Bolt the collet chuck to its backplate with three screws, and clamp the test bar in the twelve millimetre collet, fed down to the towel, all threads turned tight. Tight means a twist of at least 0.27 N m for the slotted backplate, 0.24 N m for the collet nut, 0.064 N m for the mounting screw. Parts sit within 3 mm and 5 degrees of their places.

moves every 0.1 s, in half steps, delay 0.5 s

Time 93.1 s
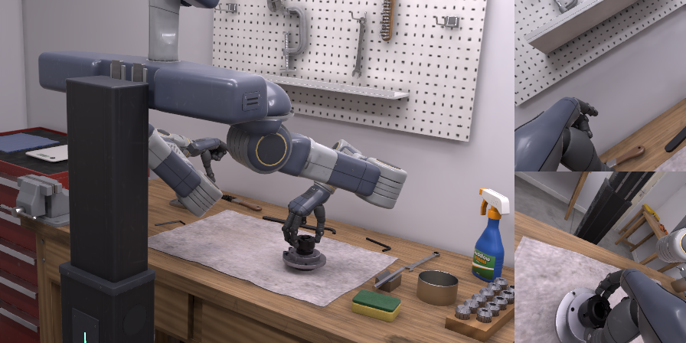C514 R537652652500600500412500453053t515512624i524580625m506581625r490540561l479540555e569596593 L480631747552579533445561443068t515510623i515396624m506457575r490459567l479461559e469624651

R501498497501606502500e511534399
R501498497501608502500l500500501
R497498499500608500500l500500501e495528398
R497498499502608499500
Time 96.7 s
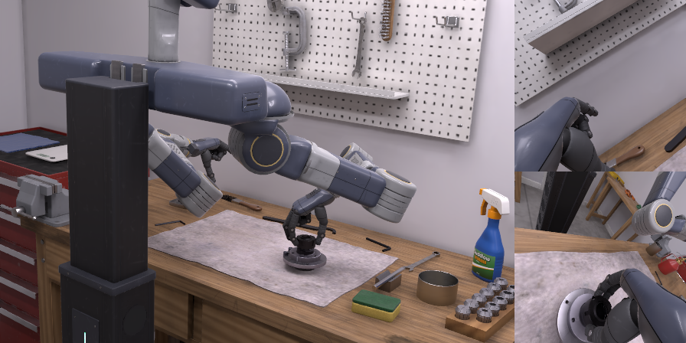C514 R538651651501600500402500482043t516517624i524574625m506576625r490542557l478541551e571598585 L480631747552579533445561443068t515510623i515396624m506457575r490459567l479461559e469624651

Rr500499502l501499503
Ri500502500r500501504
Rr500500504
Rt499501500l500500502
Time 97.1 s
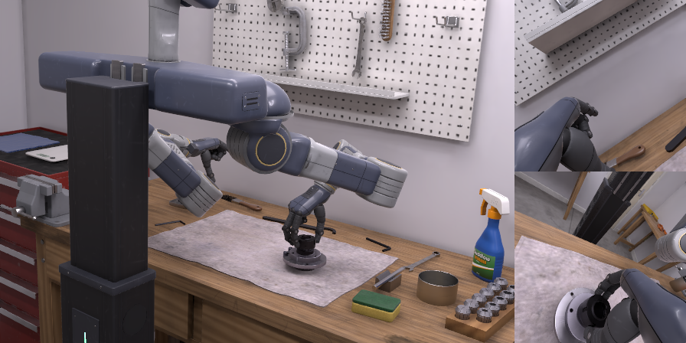C514 R537652652500600500412500453051t516513624i524578625m506580625r490541557l478540552e570595593 L480631747552579533445561443068t515510623i515396624m506457575r490459567l479461559e469624651

R498500496500520500500r500500502
R498500496499564498500r500500502l500500502
R500498496499596498500e514530412
R501498497500606500500r499500502l500500502
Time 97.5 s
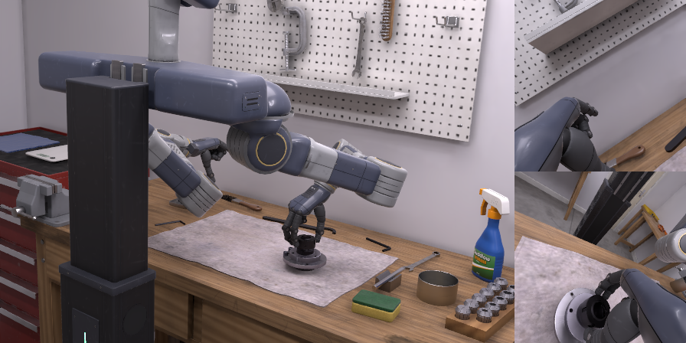C514 R537651652500600500412500453053t516512624i524580625m506581625r490540559l479539554e569595593 L480631747552579533445561443068t515510623i515396624m506457575r490459567l479461559e469624651

R499498498501608502500r499500502e499532397
R497498499503610501500r500500502l500500502
R497498499502606499500l501500501e489518409
R497498499500602500500e478528429
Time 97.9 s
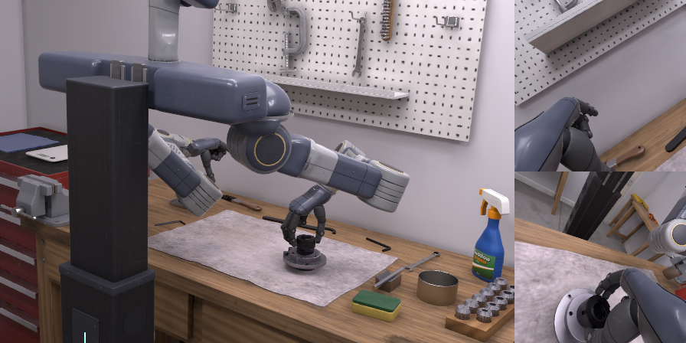C514 R537652652501600499404500473053t515513624i524581625m506581625r491541563l478539557e571598588 L480631747552579533445561443068t515510623i515396624m506457575r490459567l479461559e469624651

R497500499500598500500e464550448
R496500500500596500500
R497498499500596500500
R497498499500600500500
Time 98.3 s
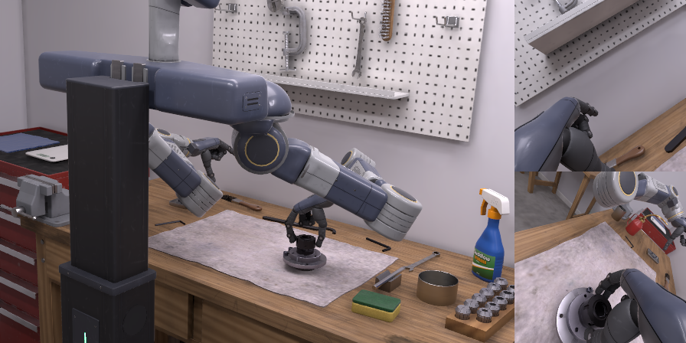C514 R538652652500600499415500553053t515513624i524581625m506581625r490541565l478539559e571605565 L480630747552578533445561443068t515510623i515396624m506457575r490459567l479461559e469624651

R497500499500606500500
R500500500499608498500
R500500500499608498500t500503500i500496500m500497500
R497500499497610499500t500505500i500495500m500495500e457536606
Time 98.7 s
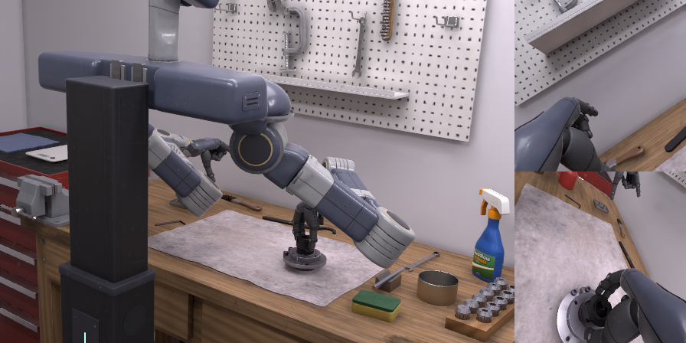C514 R537652652500600499475501597053t515513624i524581625m506581625r490541566l479539559e564613553 L480631747552579533445561443068t515510623i515396624m506457575r490459567l479461559e469624651

R497502497497600499500t500505500
R497502497497526497500t500499500i500496500m500495500
R498502494497440497500t501513498i499495499m500494498r500500499l500500499e524488447
R500502494497400499500t503528493i498488498m499487496r500500497l500500497
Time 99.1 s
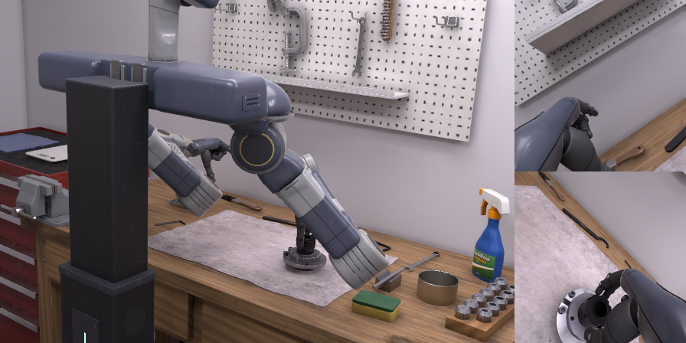C514 R538651652499600501551500586053t515513624i524581625m506581625r490541566l479539559e553627560 L480631747552579533445561443068t515510623i515396624m506457575r490459567l479461559e469624651

R500500494498392501500t503541486i498482496m499482494e547458408
R500500494498390501500t501538487r500500497l501500497
R500502496500390500500t500536488i498481496m500480494r500500497
R501502497500396500500t499531490i498483496m500483495l501501498
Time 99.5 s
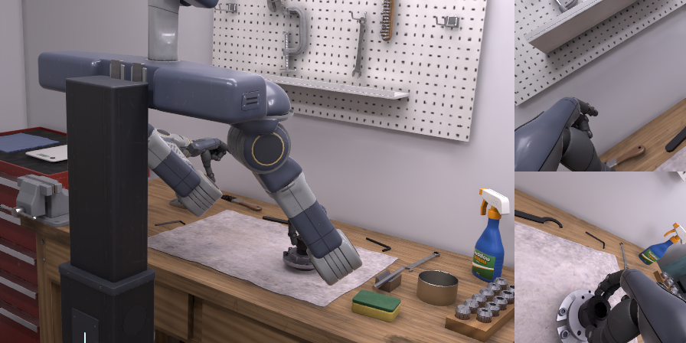C514 R538651652500600501589500546046t515516624i524576625m506577625r490541566l479539559e546632575 L480631748552579533445561443068t515510623i515396624m506457575r490459567l479461559e469624651

R501502497498402501500t498526493i498486497m501486496r500500497l500500498
R502502499498404501500t497520496i499490499m501489498l500500498
R502502499501402502500t496515497i499492499m501492498r500501497l500500498
R502502499501398502500t496510498i500495499m500494499l500501498
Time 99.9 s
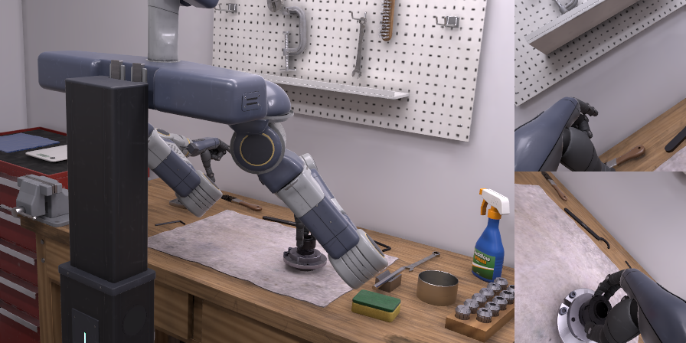C514 R537651652500600500530500595040t518520624i524575625m505576625r490541563l479539556e556624557 L480630747552578533445561443068t515510623i515396624m506457575r490459567l479461559e469624651

R501502502500394500500t496508498i500497499m500495499r499501498
R499502503500390500500t497510498i499496499m500494499r499501499l500501499
R499502503498390501500t497517497i499493499m500492498e508464611
R499500503498390501500t499510499i499496500m500495499
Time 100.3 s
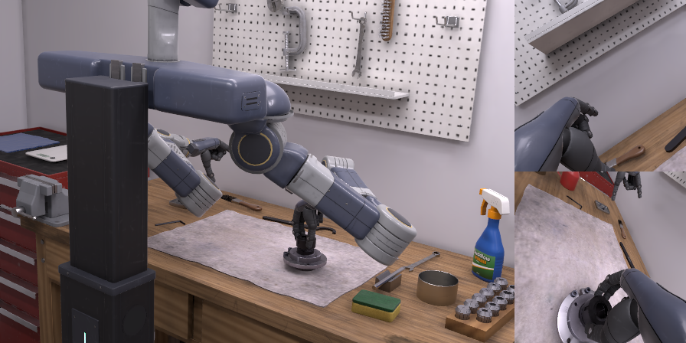C514 R537651651500600499457501590041t517519624i524574625m506575625r491540559l479540554e567609554 L480631747552578533445561443068t515510623i515396624m506457575r490459567l479461559e469624651

R497500503500388500500t500501500i501500500m500499500e488462613
R494500502500410500500t500498500i500502500m500502500r500499500
R494500502498454501500t499497500i500503500m500503500
Rt498497500i500504500m500504500
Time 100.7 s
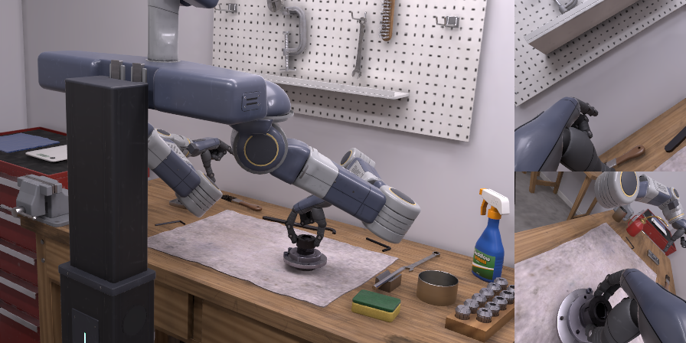C514 R538651651500600500405500533042t515517624i524574625m506575625r490542557l479541552e571604570 L480631747552578533445561443068t515510623i515396624m506457575r490459567l479461559e469624651

R497496499500496500500t499498500
R497496497
Ri500501500r500500502l500499501
Ri499501500r500500503l501498502
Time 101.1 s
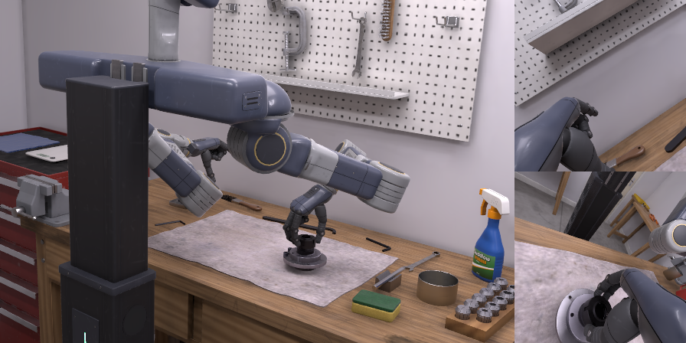C514 R538651651501600500411500455046t517515624i525576625m506577625r490541557l478541551e569596593 L480631747552579533445561443068t515510623i515396624m506457575r490459567l479461559e469624651

Rr500500503
Ri500501500l500500502
Rr500500501l500500501
R499498498500506500500l500500501
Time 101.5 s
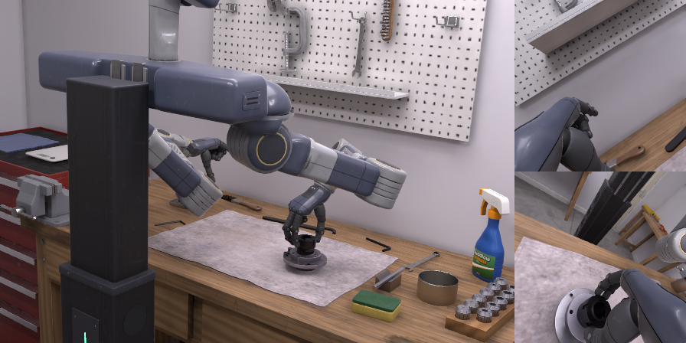C514 R538651652500600500412500452052t516513624i525579625m506580625r490541557l478541551e569596593 L480631747552578533445561443068t515510623i515396624m506457575r490459567l479461559e469624651

R499498498500542500500e510510466
R499500498502584499500r500500501l500500501
R501500497502604499500r500500502l500500501e511534400
R501498497501608502500m500501500l501500502
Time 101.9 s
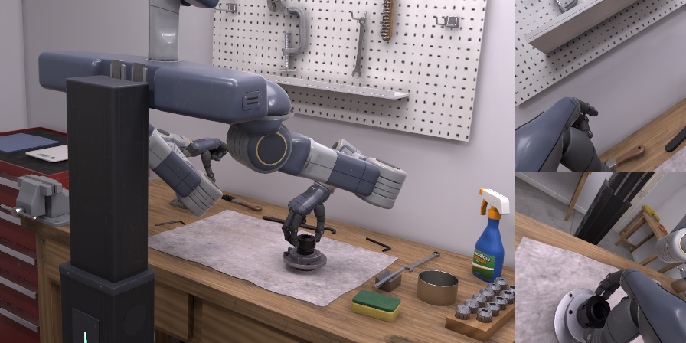C514 R537651652500600499412500452053t515512624i524580625m506580625r490541560l478539554e569596594 L480631747552579533445561443068t515510623i515396624m506457575r490459567l479461559e469624651

R499498498501608502500i499501500r500500502l501499502e495530398
R497498499502608499500r500500502l500500502
R497498499500604500500r500500502l500500502
R497500499500600500500r500500502e468544437
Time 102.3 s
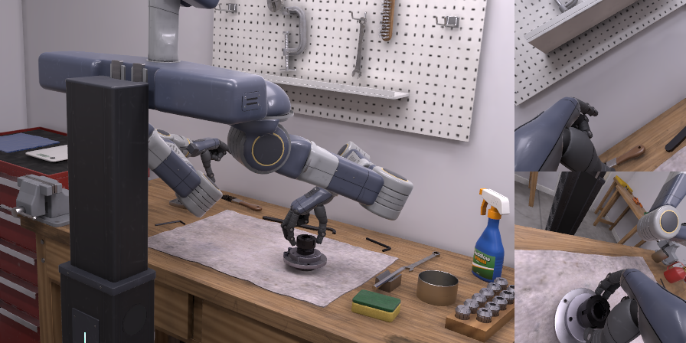C514 R538651652501600500400501493053t515512624i524580625m506580625r490541561l478539555e571599585 L480631747552579533445561443068t515510623i515396624m506457575r490459567l479461559e469624651

R497500499500600500500l501500502e459554458
R496498500500598500500r500499501
R497498499500600500500
R497500499499606498500
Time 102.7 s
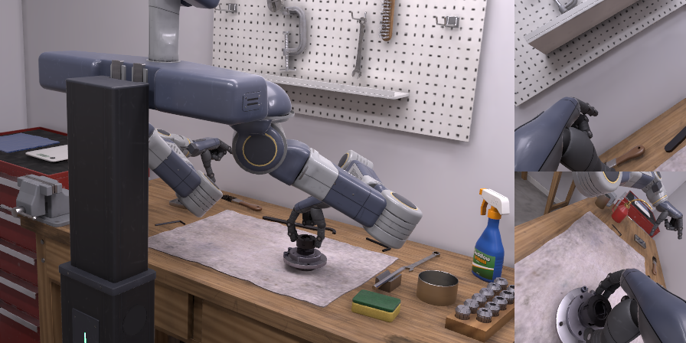C514 R538651652500600500427501569053t515512624i523581625m506581625r490541564l478539557e570606563 L480631747552579533445561443068t515510623i515396624m506457575r490459567l479461559e469624651

R498500501499608498500
R500500500499610498500
R499500498497610499500t500505500i500495500m500496500
R498502496497610499500e460524609
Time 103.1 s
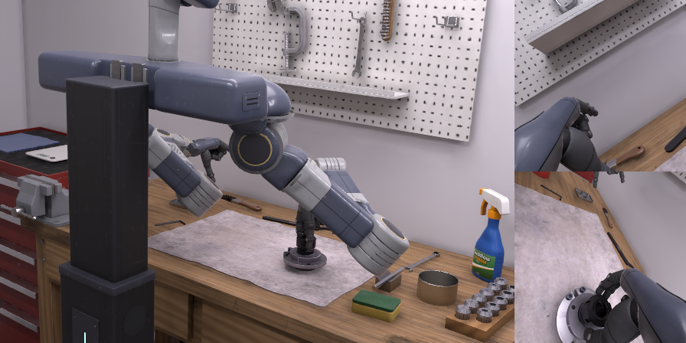C514 R538651652499600500504500600053t515512624i523581625m506581625r490540566l479539560e560619553 L480631747552579533445561443068t515510623i515396624m506457575r490459567l479461559e469624651

R496502495497560497500t500505500m500496500
R497502497497470497500t500499500i500496500m500496500
R500502496497412499500t500507499e532484418
R500500494500394500500t501524495i499490498m500490497r500501498l500501498
